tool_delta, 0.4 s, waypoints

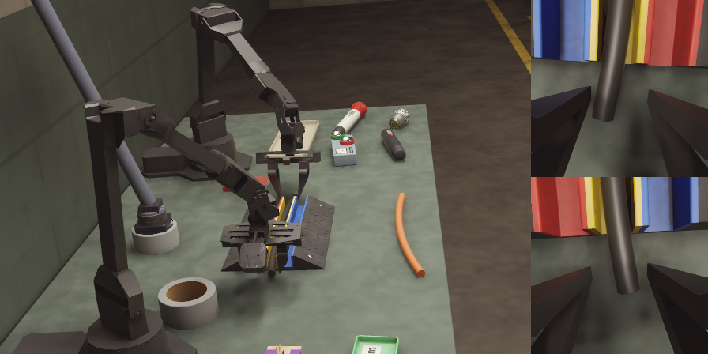R -68 723 1368, 4 95 30, 99 0 -15, 40. L -17 721 1726, -6 97 -25, -99 -2 15, 40. Camera 746, -4 36 93, 99 10 0

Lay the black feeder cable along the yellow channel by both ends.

R498498440501500499499 L490504440500499499500
